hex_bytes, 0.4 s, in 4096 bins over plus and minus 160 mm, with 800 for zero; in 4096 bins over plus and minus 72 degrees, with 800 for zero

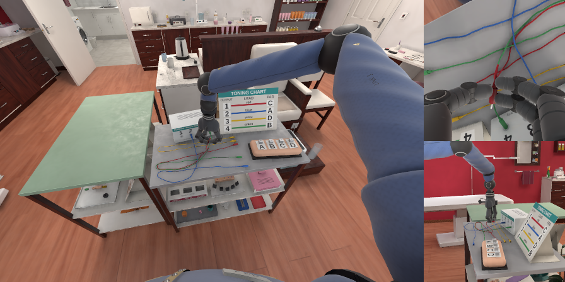R -20 656 635, -2 100 3, -96 -3 29, 2, tips 0 -14 159, 15 10 160, -15 12 160. Base. Camera 749, 0 72 70, 100 0 0

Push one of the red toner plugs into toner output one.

9CAC7E88D80F834487FF18008107EA8007F27F58007F37F6800800800
